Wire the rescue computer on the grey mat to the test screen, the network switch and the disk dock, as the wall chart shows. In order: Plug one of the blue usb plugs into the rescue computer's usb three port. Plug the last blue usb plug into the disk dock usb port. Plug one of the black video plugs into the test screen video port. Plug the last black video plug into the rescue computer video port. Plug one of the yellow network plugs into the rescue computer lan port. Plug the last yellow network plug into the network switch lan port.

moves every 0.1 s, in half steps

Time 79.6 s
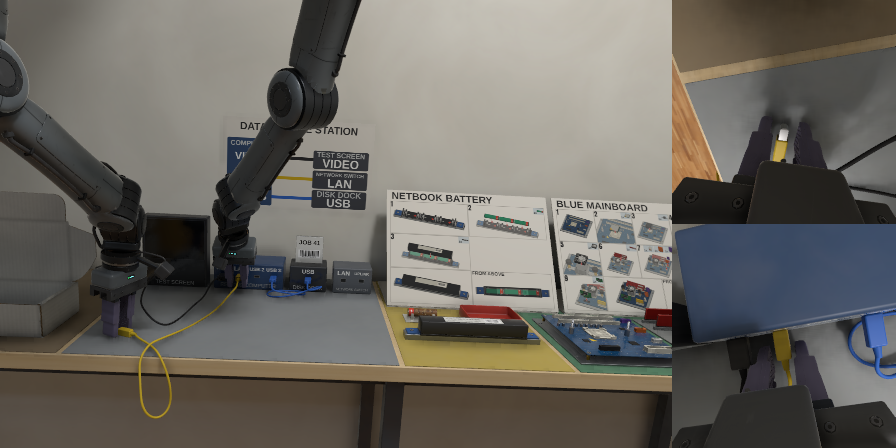C512 R445599534500590544600500501024e484490455 L398604469491600503533500594020e388493399

hold
hold
R500498500 L500498500
R500490498e516504495 L500490500
R502480492500500500503 L502480502502502498500
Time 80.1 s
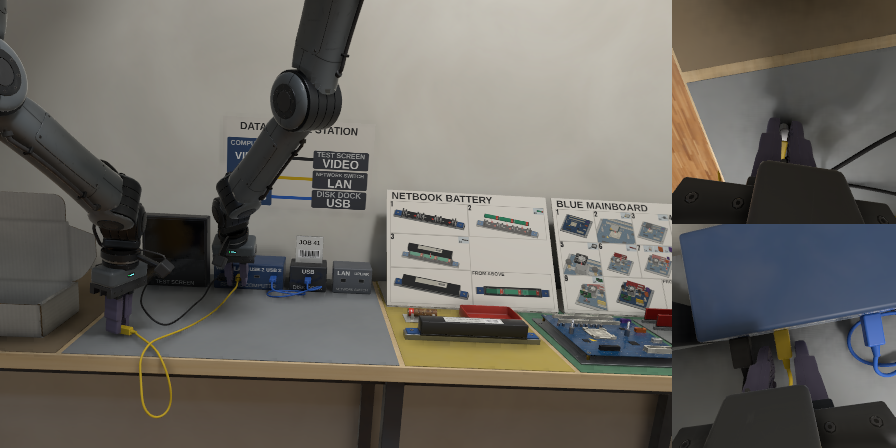C512 R445597534500590544600500501024e485491454 L398602469491600503534500594011e388493399

R505470476502500506500 L514472507506510496500
R506462458503498514500 L527470516510520493500
R513466439505498524500 L545474525517530485500
R516470425508496535500 L558480535521540481500
R519476411512496541500 L566484538525546479500
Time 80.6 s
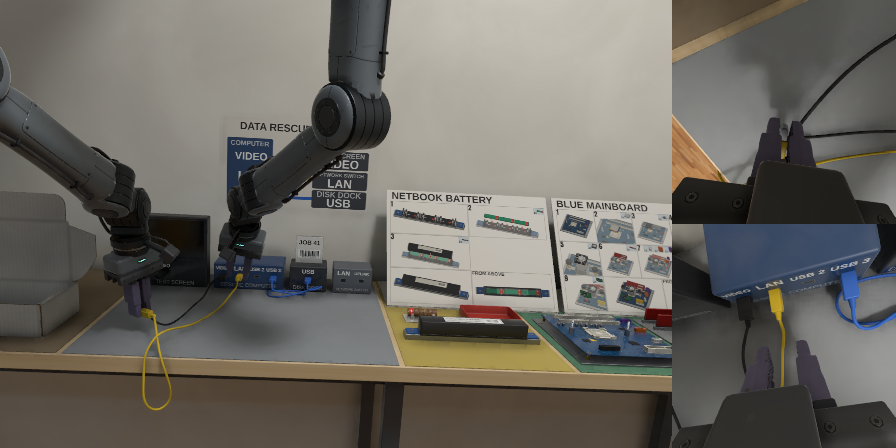C512 R447588518480586547598521503027e503497432 L409595475505598518556482581011e386491394

R523480403513496547500 L570486540525548477500
R524480401513494551500e586482403 L570484540525550475500
R523478403511494549500e579474418 L570484540527550476500
R521480409511496547500e564472433 L568484538527548476500
R519482415510496543500 L568484536525548475500
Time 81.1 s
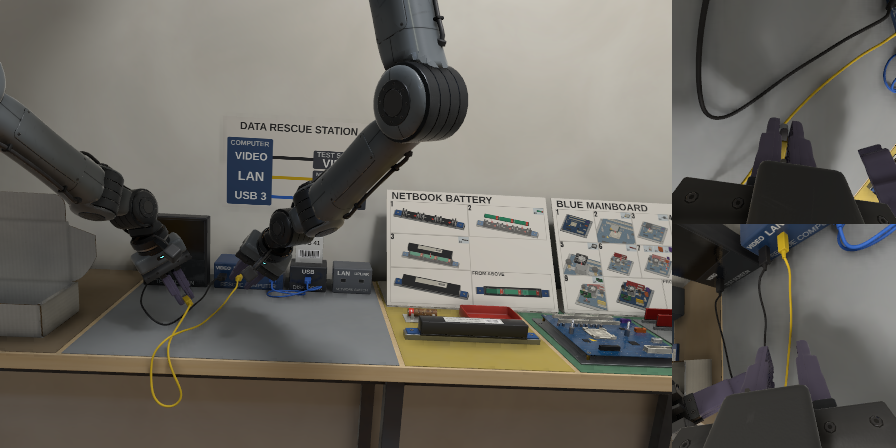C512 R453583492445564554580560511027e524492407 L428591485538587531578452540011e382492397

R515486439508496533500 L568484536525550477500
R510490463505498520500 L570482536525550477500
R505496482503498510500 L566484534525546477500
L559486527521542479500
L543488520517532485500
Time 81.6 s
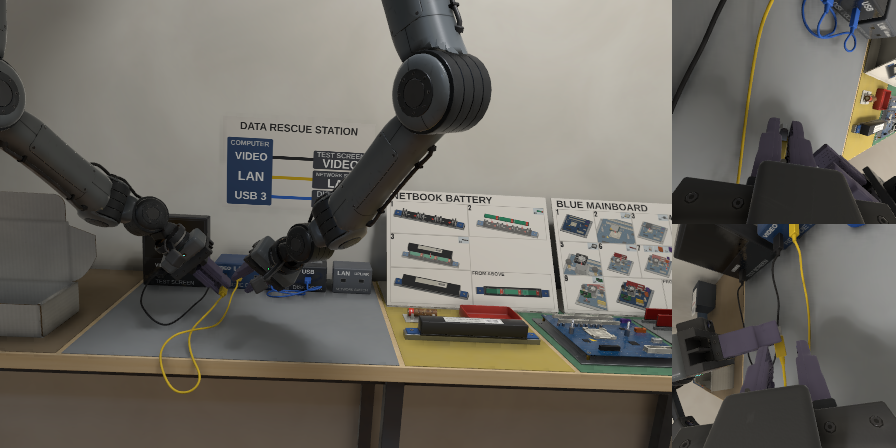C512 R455581484436554555571569515027e529489402 L446587494566570527574433494011e378496414

L525490515511522491500
L512496505504510494500
hold
hold
L500500500500500500500
R498500500
